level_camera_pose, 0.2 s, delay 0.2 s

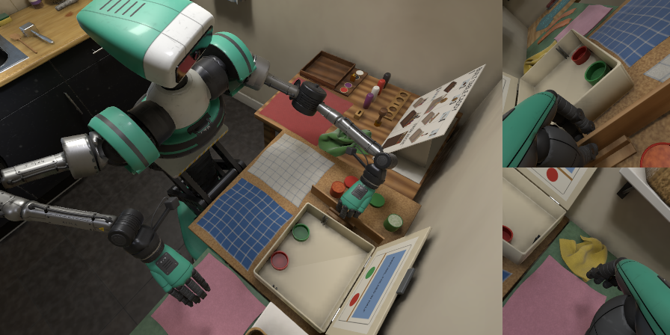R -208 723 153, -1 100 0, 77 1 -64, 96, tips 15 -12 123, 21 106 124, 4 106 125, -13 107 122, -28 104 102. L 254 877 386, -6 100 -6, 73 8 68, 0, tips 15 -37 124, 24 -52 126, 3 -52 125, -10 -40 62, -21 -40 56. Base. Camera 926, -6 84 55, 100 7 0
R448681288499600500577501436096t500500500i500500500m500500500r500500500l500500500 L563719347494600494573508568000t500500500i500500500m500500500r500500500l500500500 B500500500

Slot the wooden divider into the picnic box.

L563709346494600494573508568000t503474488i496516492m502512493r500499495l500499497
